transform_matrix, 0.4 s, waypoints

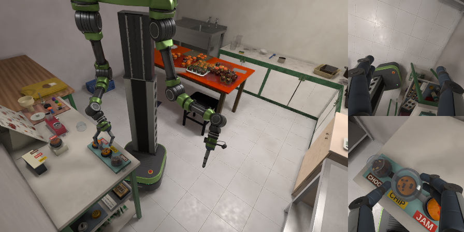R 447 -74 116, 57 11 -82, 19 -98 0, 61, tips 0 -40 145, 12 37 146, -12 40 146. L 439 592 168, 3 1 -100, 96 -28 2, 126, tips 0 75 145, 12 -74 147, -12 -74 147. Base. Camera 1157 468 1022, -77 -10 -63, -18 98 5
right matrix: 0.802 0.191 0.566 0.447 0.158 -0.982 0.107 -0.074 0.576 0.004 -0.818 0.116; gripper: 0.061; thumb: 0.000 -0.040 0.145; index: 0.012 0.037 0.146; middle: -0.012 0.040 0.146
left matrix: 0.283 0.959 0.028 0.439 0.959 -0.283 0.014 0.592 0.022 0.023 -1.000 0.168; gripper: 0.126; thumb: 0.000 0.075 0.145; index: 0.012 -0.074 0.147; middle: -0.012 -0.074 0.147
base: 0.000 0.000 0.000

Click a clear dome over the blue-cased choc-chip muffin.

right matrix: 0.801 0.201 0.564 0.444 0.164 -0.980 0.116 -0.071 0.576 0.000 -0.818 0.110; gripper: 0.047; thumb: 0.000 -0.033 0.144; index: 0.012 0.034 0.146; middle: -0.012 0.032 0.146
left matrix: 0.283 0.959 0.027 0.439 0.959 -0.283 0.014 0.592 0.021 0.022 -1.000 0.168
